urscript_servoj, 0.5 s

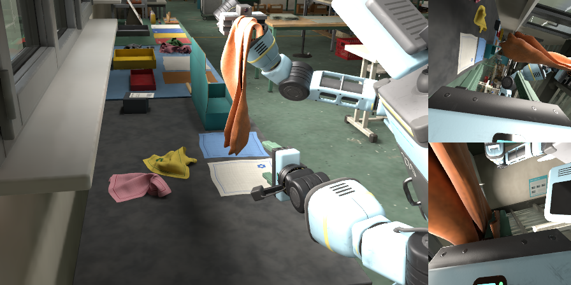R joints 118 16 -35 61 134 -86 137, 531 -36 542, -33 94 -9, -94 -33 1, 4. L joints 117 57 -98 125 -86 0 -98, 487 53 255, 37 -92 -12, 7 -10 99, 70. Torso joints 395. Base. Camera 553 1015 710, 6 -92 -40, -100 -7 2
servoj([2.0595, 0.2719, -0.6160, 1.0594, 2.3411, -1.4984, 2.3911]) # right
rq_move(245) # right
servoj([2.0385, 1.0017, -1.7091, 2.1868, -1.5073, 0.0008, -1.7024]) # left
rq_move(94) # left
set_torso([0.395])
set_base([0.000, 0.000, 0.0000])

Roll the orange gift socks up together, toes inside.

servoj([2.0434, 0.2749, -0.6176, 1.0658, 2.3407, -1.4966, 2.3847]) # right
rq_move(255) # right
servoj([2.2015, 0.9852, -1.8648, 2.2018, -2.0881, 0.0054, -2.0485]) # left
set_torso([0.399])
